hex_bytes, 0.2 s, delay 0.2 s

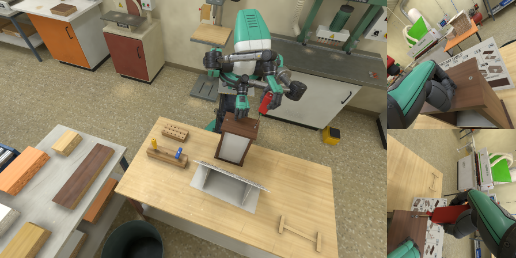R 378 678 675, -30 92 -27, 67 0 -74, 37, tips 13 21 124, 21 72 125, 5 75 125, -13 69 121, -27 70 109. L 272 858 727, -4 94 -33, 6 33 94, 0, tips 21 -44 80, 17 -47 124, 6 -43 74, -10 -40 66, -22 -39 60. Base. Camera 1209, 2 80 60, 100 -3 0

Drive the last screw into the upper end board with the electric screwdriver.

8087FB810800800800C758008008008007E98007F77E97FF800800800800800800800800800800800800FFF800800800800800800800800800800800800800800800800800800
